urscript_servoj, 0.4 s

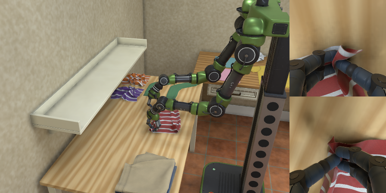R joints -15 22 67 14 -50 157, 645 -46 51, 2 0 -100, -84 -54 -2, 0, tips 0 -5 142, 12 5 143, -12 5 144. L joints -6 12 76 7 -50 169, 592 160 14, -4 1 -100, 97 -24 -4, 0, tips 0 5 141, 12 -7 143, -12 -7 144. Torso joints 708. Base. Camera 201 1634 1182, 25 -82 -51, -96 -28 -2
servoj([-0.2693, 0.3881, 1.1667, 0.2396, -0.8741, 2.7481]) # right
rq_move(255) # right
set_thumb([0.000, -0.005, 0.142]) # right
set_index([0.012, 0.005, 0.143]) # right
set_middle([-0.012, 0.005, 0.144]) # right
servoj([-0.1008, 0.2020, 1.3324, 0.1161, -0.8810, 2.9523]) # left
rq_move(255) # left
set_thumb([0.000, 0.005, 0.141]) # left
set_index([0.012, -0.007, 0.143]) # left
set_middle([-0.012, -0.007, 0.144]) # left
set_torso([0.708])
set_base([0.000, 0.000, 0.0000])

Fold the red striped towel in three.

servoj([-0.2678, 0.3741, 1.2115, 0.2382, -0.8964, 2.7526]) # right
set_thumb([0.000, 0.010, 0.133]) # right
set_index([0.012, -0.006, 0.138]) # right
set_middle([-0.012, -0.007, 0.138]) # right
servoj([-0.0951, 0.1740, 1.4106, 0.1403, -0.9049, 2.9128]) # left
set_thumb([0.000, -0.009, 0.133]) # left
set_index([0.012, 0.005, 0.138]) # left
set_middle([-0.012, 0.005, 0.139]) # left
set_base([0.000, 0.000, -0.0001])
